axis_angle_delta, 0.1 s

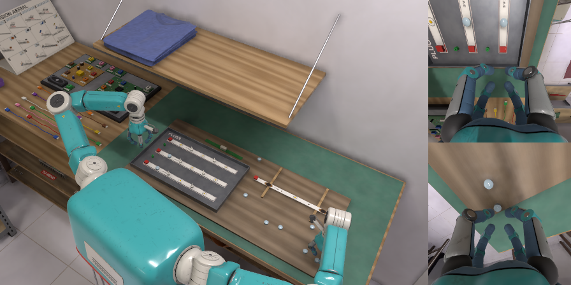R 428 -489 884, 0 0 -100, 41 -91 0, 29, tips 0 -21 123, 21 0 123, 0 21 123, -21 0 123. L 335 336 947, 0 0 -100, -59 -81 0, 29, tips 0 21 123, 21 0 123, 0 -21 123, -21 0 123. Base. Camera -349 -623 2116, 54 45 -71, 66 -75 3

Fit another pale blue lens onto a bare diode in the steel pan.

right position: -0.1 0.3 -0.9; gripper: 2.9; thumb: 0.0 0.0 0.0; index: 0.0 0.0 0.0; middle: 0.0 0.0 0.0; ring: 0.0 0.0 0.0
left position: 0.0 0.0 0.0; gripper: 2.9; thumb: 0.0 0.0 0.0; index: 0.0 0.0 0.0; middle: 0.0 -0.1 0.0; ring: 0.0 0.0 0.0
base: 0.0 0.0 0.0
